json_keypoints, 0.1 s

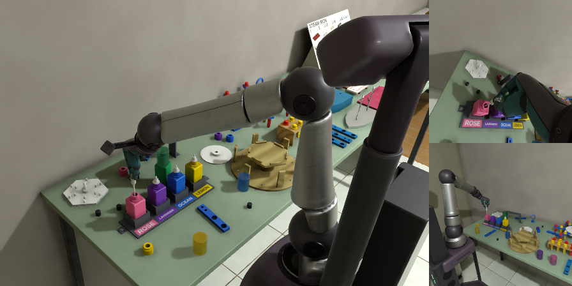R 533 145 183, 4 -1 -100, 95 -31 4, 0, tips 16 37 125, 16 58 126, 6 45 63, -10 43 56, -22 42 51. Base. Camera -188 667 880, 53 -63 -56, -74 -67 5
{"arm": {"points": [527.7, 146.1, 302.4, 523.1, 148.3, 182.1, 542.4, 141.9, 182.9], "thumb": [15.8, 36.6, 124.7], "index": [16.1, 58.3, 126.1], "middle": [6.3, 45.5, 62.8], "ring": [-10.0, 43.0, 56.0], "little": [-21.9, 41.9, 51.1]}, "base": [0.0, 0.0, 0.000]}

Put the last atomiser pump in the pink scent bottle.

{"arm": {"points": [526.6, 146.3, 264.6, 522.9, 148.1, 144.2, 542.0, 141.7, 145.2], "thumb": [17.1, 46.7, 121.6], "index": [17.6, 47.9, 122.8], "middle": [6.3, 45.5, 62.7], "ring": [-10.1, 43.2, 55.7], "little": [-21.5, 41.9, 51.2]}}
